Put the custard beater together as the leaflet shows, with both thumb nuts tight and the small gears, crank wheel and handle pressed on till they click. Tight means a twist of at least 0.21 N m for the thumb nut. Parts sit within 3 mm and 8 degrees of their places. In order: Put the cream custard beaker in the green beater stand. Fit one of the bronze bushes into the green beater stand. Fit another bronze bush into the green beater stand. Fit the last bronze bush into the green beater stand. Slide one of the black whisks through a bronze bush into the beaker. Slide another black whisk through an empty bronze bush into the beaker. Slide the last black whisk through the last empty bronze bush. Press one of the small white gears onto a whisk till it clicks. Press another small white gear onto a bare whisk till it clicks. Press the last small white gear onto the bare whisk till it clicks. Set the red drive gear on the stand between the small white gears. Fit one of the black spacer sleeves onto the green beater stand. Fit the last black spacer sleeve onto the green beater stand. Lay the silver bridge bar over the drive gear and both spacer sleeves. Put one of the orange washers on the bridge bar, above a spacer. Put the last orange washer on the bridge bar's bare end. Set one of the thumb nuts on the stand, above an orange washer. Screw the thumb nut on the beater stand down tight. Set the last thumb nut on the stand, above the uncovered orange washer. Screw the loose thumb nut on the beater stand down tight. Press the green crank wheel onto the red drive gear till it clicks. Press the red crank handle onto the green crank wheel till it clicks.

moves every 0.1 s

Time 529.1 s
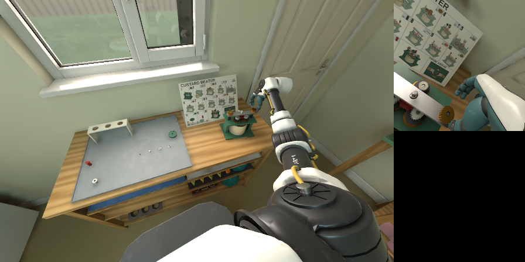C549 R584628416500600500481500598048t512512625i524575626m507575625r490540566l479539560e572589315 E475548

R496498492t508503500
R495498492t508505500
R494498493t507506500
R493498494t507507500
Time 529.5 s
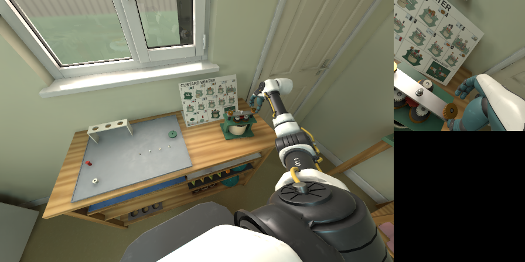C549 R583628414500600500481500598047t515513625i524575626m507575625r490540566l479539560e575591312 E475548

R493498496t507508500
R492498497t506509499
R492498498t505510499
R492498499t504511499
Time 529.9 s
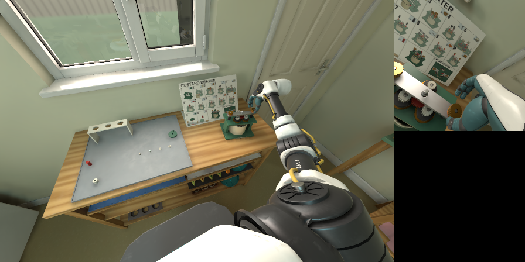C549 R581628413500600500481500598045t518514625i524575626m507575625r490540566l479539560e577592311 E475548

R492498501t502511499
R492498502t500512498
R493498504t499512498
R494498504t498512498
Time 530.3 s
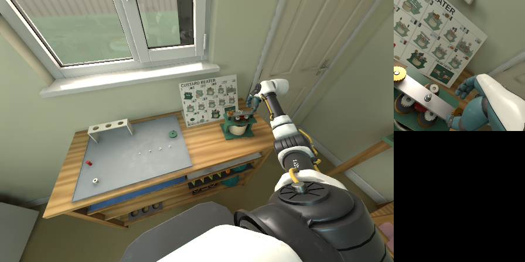C549 R578628414499600500481500598041t521518624i524575626m507575625r490540566l479539560e575593312 E475548

R495498505t496511498
R497498505t495509499
R498497505t494507499
R500498504t494504500
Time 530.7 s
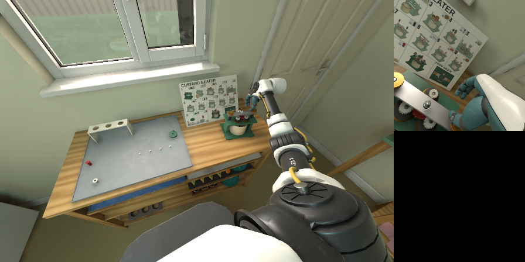C549 R577628416499600500482500598033t519526623i524575626m507575625r490540566l479539560e572593314 E475548

R501498504t494501500
R502498504t493499500
R503498504t493497500
R504498503t493496500
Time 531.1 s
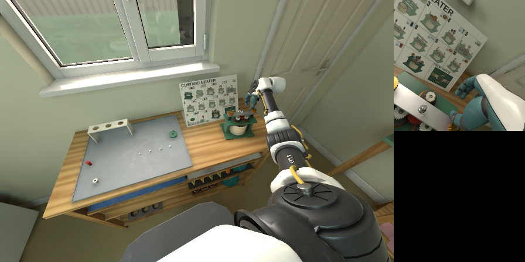C549 R578628418499600500482500598033t516526624i524575626m507575625r490540566l479539560e569591317 E475548

R505498502t493494500
Rt493493500
Rt494492500
Rt494491501
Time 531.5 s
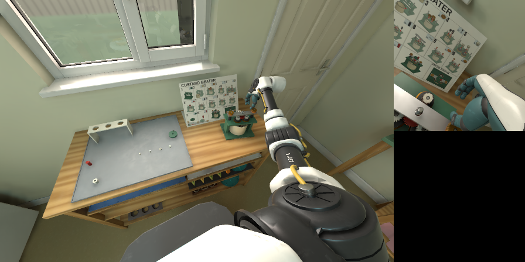C549 R578628419499600500482500598035t515525624i524575626m507575625r490540566l479539560e568590317 E475548

Rt494490501
Rt494489501
R505499497
R507499498t494488500
R509499498t494487500
R509499497
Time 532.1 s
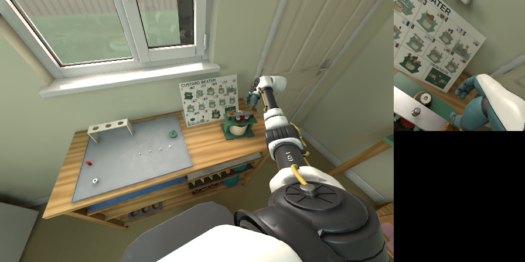C549 R579628420499600500482500598036t516524624i524575626m507575625r490540566l479539560e568589319 E475548

R510499495t493486500
R510499494t493485500
R509499492t494483501
R507500491t497482501
